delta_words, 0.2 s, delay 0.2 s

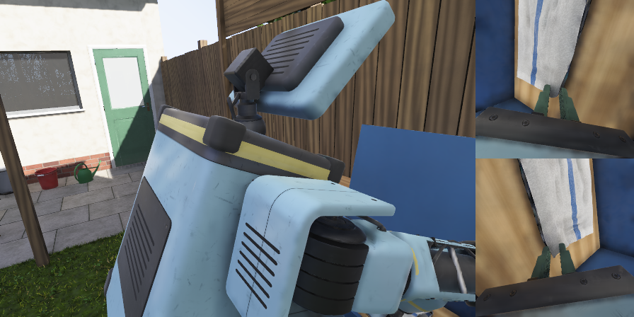R 418 705 634, 50 84 22, 76 -55 34, 18. L 312 704 865, 49 84 22, -77 54 -35, 19. Base. Camera 776, -2 28 96, 100 6 0

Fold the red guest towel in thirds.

R left 9 up 15 near 5 tipleft 1 open 3 L left 10 up 15 near 4 tipleft 1 open 3 B500500500
